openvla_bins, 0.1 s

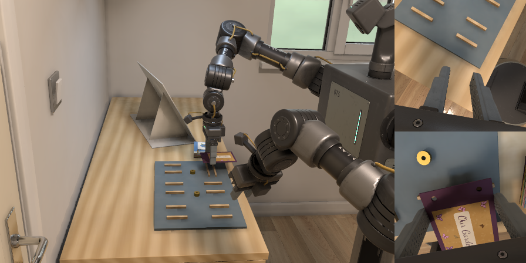R 47 85 1422, -4 93 36, -15 -37 92, 84. L 110 155 995, -26 56 79, 91 -12 39, 28. Base. Camera 1483, 4 -93 -37

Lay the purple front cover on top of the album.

126 123 142 129 96 115 184 128 128 128 128 128 128 64 128 128 128
